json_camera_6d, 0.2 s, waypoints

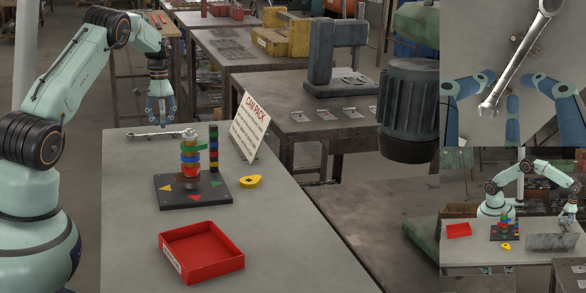R -199 -85 1754, 3 96 27, -18 -26 95, 34, tips 0 -34 147, 18 10 147, -18 10 147. Base. Camera 640, 0 -92 -38
{"arm": {"position": [-0.199, -0.085, 1.754], "rotation": [-0.982, 0.079, -0.170, -0.185, -0.259, 0.948], "gripper": 0.034, "thumb": [0.000, -0.034, 0.147], "index": [0.018, 0.010, 0.147], "middle": [-0.018, 0.010, 0.147]}, "base": [0.000, 0.000, 0.000]}

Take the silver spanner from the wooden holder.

{"arm": {"position": [-0.198, -0.075, 1.755], "rotation": [-0.981, 0.082, -0.178, -0.193, -0.258, 0.947], "gripper": 0.035, "thumb": [0.000, -0.034, 0.147], "index": [0.019, 0.011, 0.146], "middle": [-0.019, 0.011, 0.146]}, "base": [0.000, 0.000, 0.000]}
